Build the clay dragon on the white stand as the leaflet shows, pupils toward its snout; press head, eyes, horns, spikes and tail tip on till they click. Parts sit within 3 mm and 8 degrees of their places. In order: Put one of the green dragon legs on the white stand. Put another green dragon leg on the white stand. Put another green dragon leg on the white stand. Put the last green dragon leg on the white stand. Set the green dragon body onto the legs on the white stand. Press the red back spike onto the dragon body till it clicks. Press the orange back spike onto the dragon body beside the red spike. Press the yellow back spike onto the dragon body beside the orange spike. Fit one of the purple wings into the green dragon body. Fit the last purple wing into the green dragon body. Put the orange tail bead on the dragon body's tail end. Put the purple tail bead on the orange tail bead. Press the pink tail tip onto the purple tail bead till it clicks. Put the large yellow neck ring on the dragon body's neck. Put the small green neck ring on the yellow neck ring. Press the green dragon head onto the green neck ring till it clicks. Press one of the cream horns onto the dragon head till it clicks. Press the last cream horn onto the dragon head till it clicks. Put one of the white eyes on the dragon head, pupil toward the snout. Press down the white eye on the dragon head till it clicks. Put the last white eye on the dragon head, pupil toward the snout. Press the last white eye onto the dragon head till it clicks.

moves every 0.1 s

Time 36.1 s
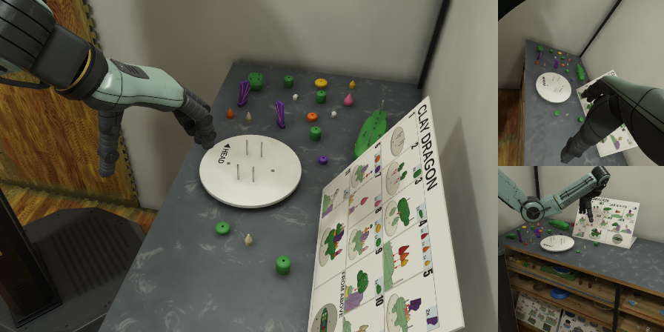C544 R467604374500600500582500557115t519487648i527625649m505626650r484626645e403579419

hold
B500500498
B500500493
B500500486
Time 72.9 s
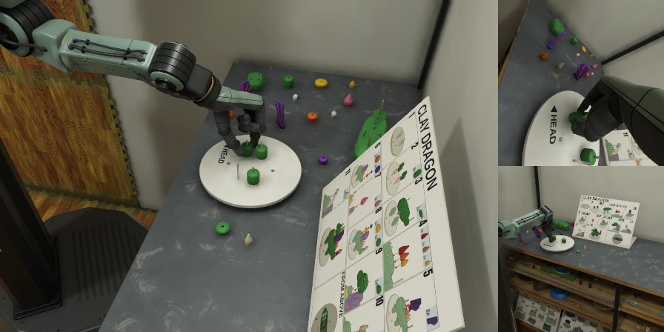C544 R500663442523594474575500566011t520535648i521576650m508554576r487552567e389604467

Rt500499500i500501500
hold
Rt500499500
Ri500501500
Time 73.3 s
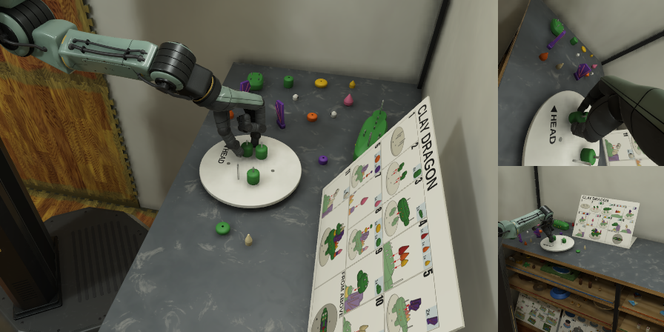C544 R500663442523594474575500566013t520533648i521577650m508554576r487552567e389604467

Rt500497500i499503500
Rt500494500i499507500m500499503r500499504
Rm500499507r500498506
Rt500498500m500501508r500499506
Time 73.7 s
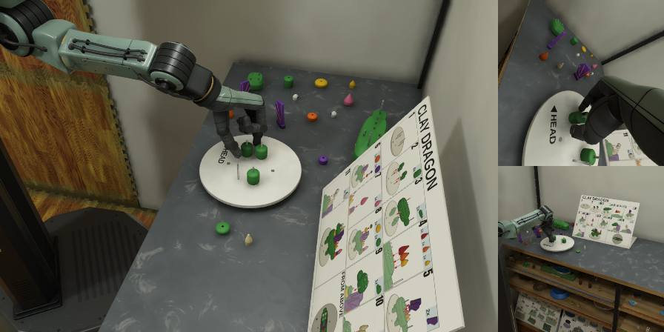C544 R500663442523594474575500566022t519528648i520584650m508553581r487550572e389604467

Rm500500507r500499507
Rm500500506r500499506
Ri500499500m499499505r500499505
Rm499500503
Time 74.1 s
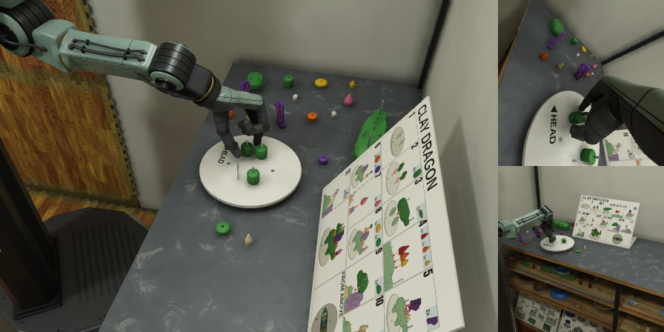C544 R500663442523594474575500566021t520528648i520585650m508552588r487549579e389604467

R500498500
R500488500m500500501
R501478503500501501500
R505475515
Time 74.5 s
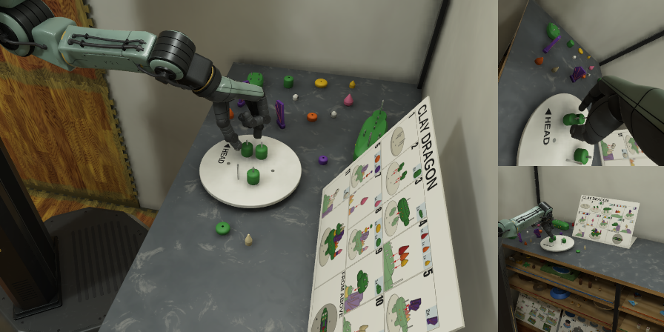C544 R501657443522594474576500565021t520528648i520584650m508552589r487549580e389604467

R511479529501500501500
R516487540503499503500
R518495545505498505500
R518500547506498505500
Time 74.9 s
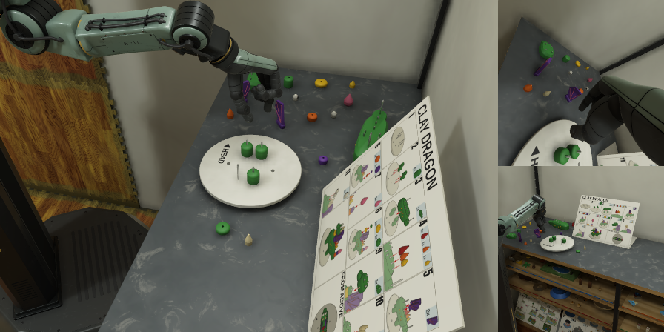C544 R508652461517596479575501566021t520528648i520584650m508552589r487549580e394604468

R518501547506498505500
R518502547506499504500
R518502547506499504500
R518502547505498504500
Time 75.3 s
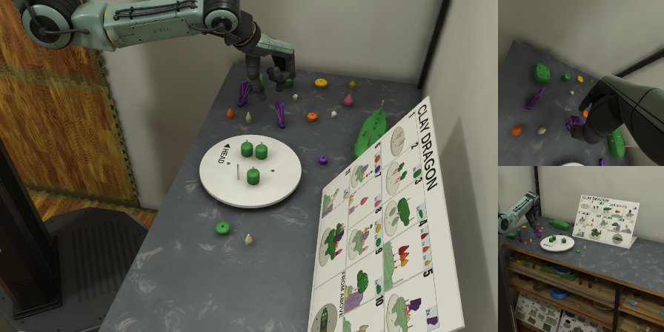C544 R516653482511599487574501568021t520528648i520584650m508552589r487549580e404602469

R518503547505498504500
R518504547507499505500
R518504546508499506500
R518505545506498505500
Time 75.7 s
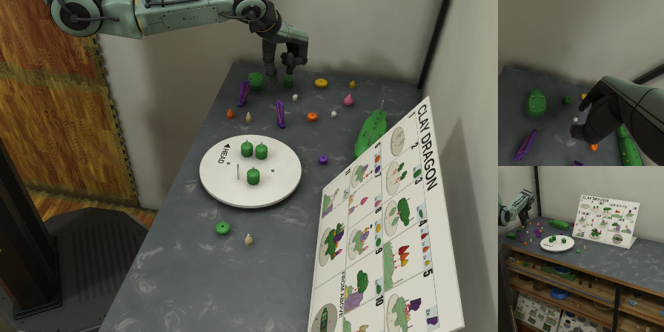C544 R524655503502600496572501569021t520528648i520584650m508552589r487549580e417597474

R517507543504499503500
R513509533503500501500
R508509521503499500500
R503506510
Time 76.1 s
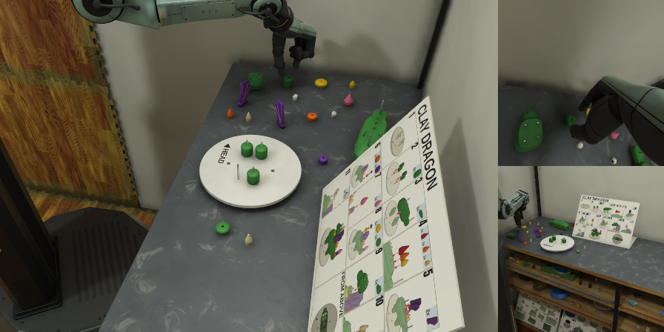C544 R529658517500600500571500571021t520528648i520584650m508552589r487549580e427592479

hold
hold
R500500499500501500500
hold
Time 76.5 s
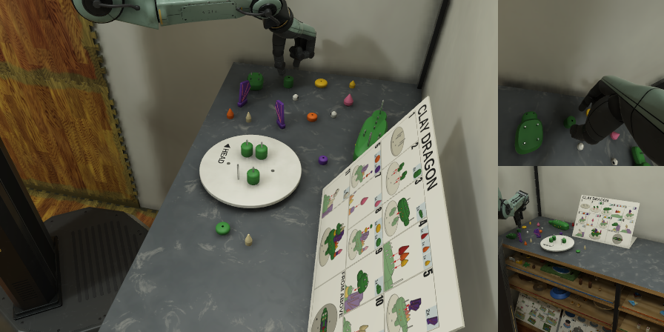C544 R529659517500600500571500570021t520528648i520584650m508552589r487549580e427592479

hold
R500506500
R500513500
R500516500500499500500
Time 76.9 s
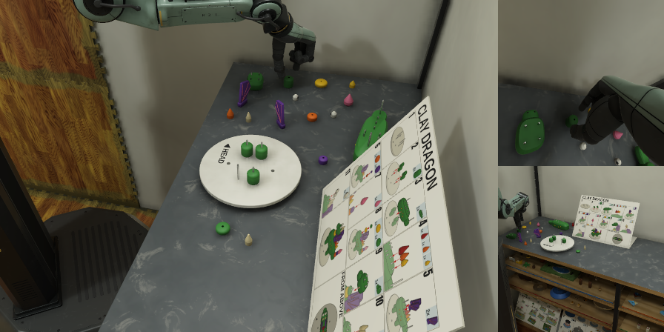C544 R529662517500600500571500570021t520528648i520584650m508552589r487549580e427592479

R501516500
R500514500
R500510500
R500506500
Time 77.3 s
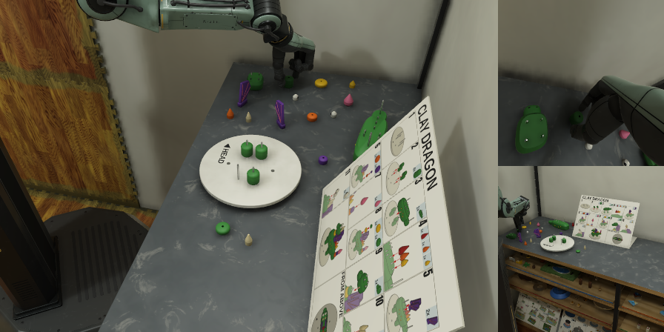C544 R530668517500600500571500571021t520528648i520584650m508552589r487549580e429591479

R500504500
hold
hold
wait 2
Rt500503500i500495500
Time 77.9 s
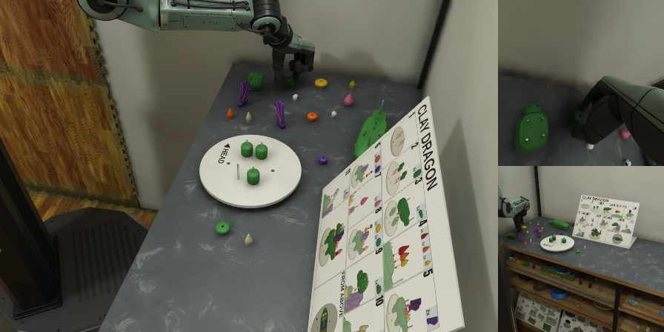C544 R529669517500600500571500571021t520528648i520584650m508552589r487549580e429591479

Rt500504500i501494500
Rt500504500i501493500
Rt500504500i501494500
Rt500503500i500494500
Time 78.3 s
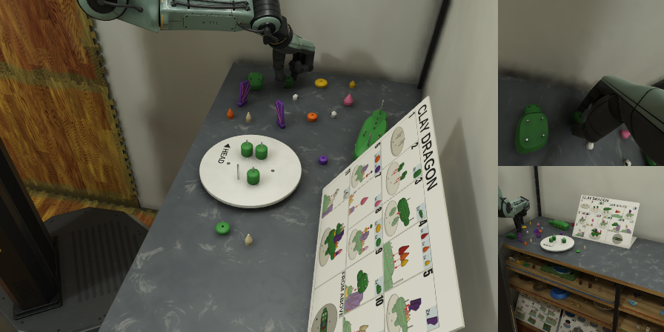C544 R529669517500600500571500571012t520533649i521577651m508552589r487549580e429591479

Rt499500500i500498499
Rt500504499i500494498m500500499r500500499
Rt501511497i502489496m500500496r500500496
Rt502516496i502485496
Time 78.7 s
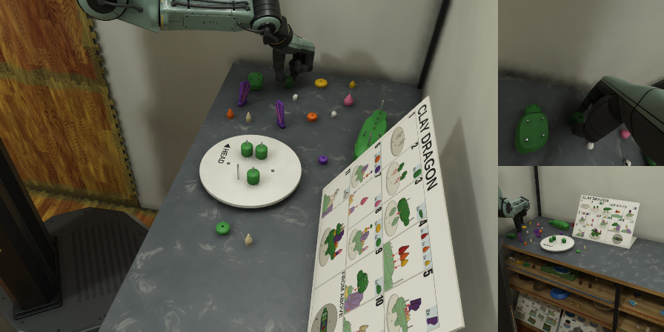C544 R529669517500600500571500571011t519534648i521574650m508552587r487549577e429591479

Rm500500496r500500496
R500498500m500500496r500500497
R500494500m500500496r500500497
R499486498m500500496r500500497
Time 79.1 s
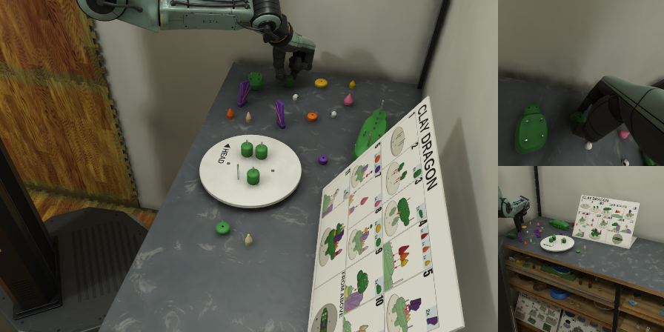C544 R529667517500600500571500571010t519534648i521574650m508553582r487549573e429591479

R498475496m500500496r500501497
R495469486
R490470470m500500497r500501497
R486476458500499500500
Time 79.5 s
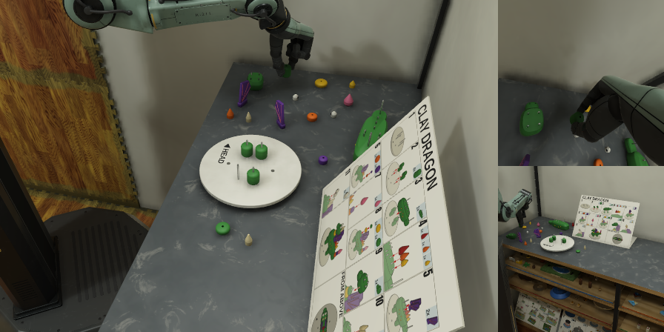C544 R526654507501600500571499571010t519534648i521574650m508553578r487550569e423594476

R484484452500498501500m500501498r500501498
R483490449500497501500
R483494448
R483497448500498501500
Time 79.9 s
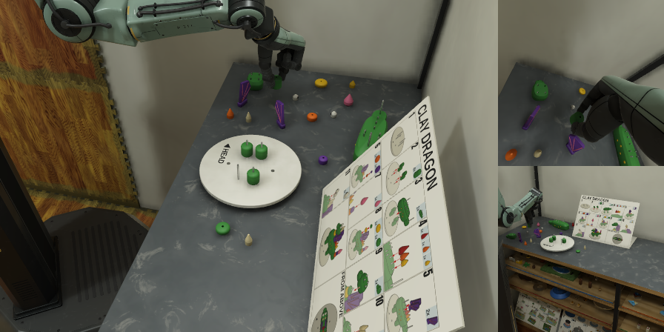C544 R518650485501600501569499573011t519534648i521574650m508554576r487551568e416598469

R483498448
R483499447499499501500
R483499447499498501500
R482498448
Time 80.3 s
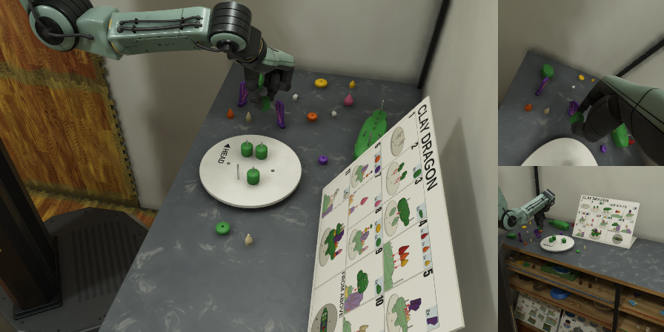C544 R510649462501600501567499575011t519534648i521574650m508554576r487551568e412599462

R482498448499499501500
R483499448499498501500
R483499448500498501500
R483500448500498501500
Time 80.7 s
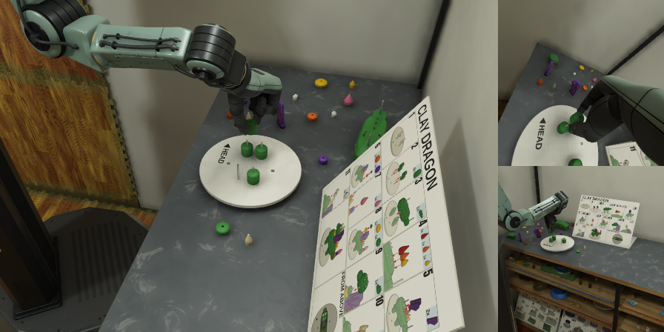C544 R502648440501600501565499576011t519534648i521574650m508554576r487551568e411598455

R483502448499498501500
R485505455
R489507468500499501500
R494507481
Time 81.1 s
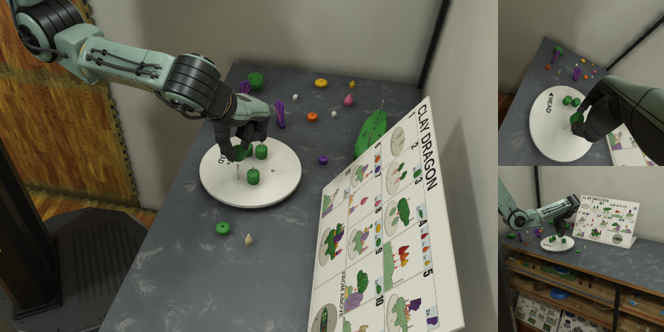C544 R496650423500600501563499577011t519534648i521574650m508554576r487551568e412596447

hold
R500500499
R500499500499500500500
hold
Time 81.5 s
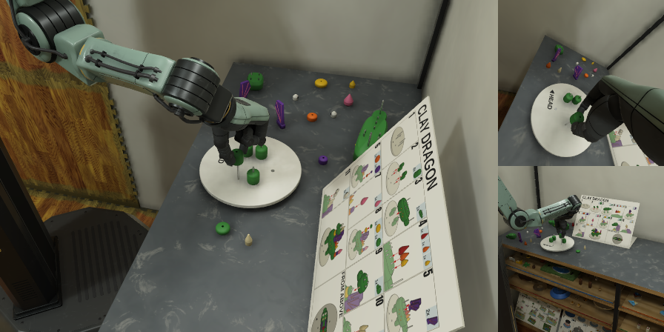C544 R496651422500600500563500577011t519534648i521574650m508554576r487551568e412596446

R500501500
R501501500499500500500
R501502501
R500504501
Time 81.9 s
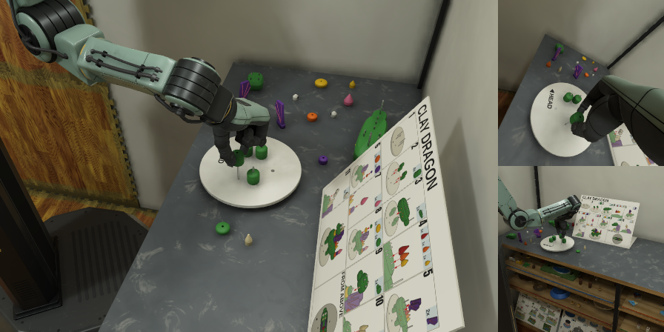C544 R496652422500600499563500577011t519534648i521574650m508554576r487551568e412596446

R500506500
R500507500
R500509500
R500515500
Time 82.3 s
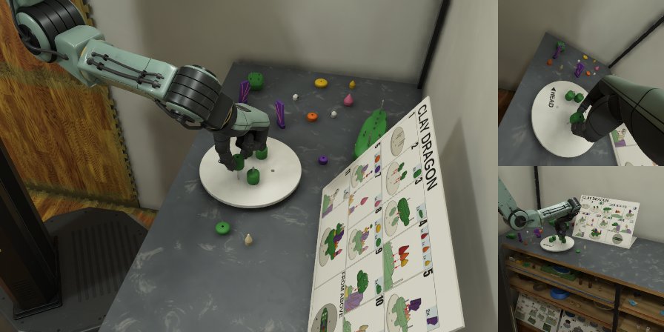C544 R496655422500600499563500578011t520534648i521574650m508554576r487551568e412596446

R500518499
R500518499
R500515499
R500509500
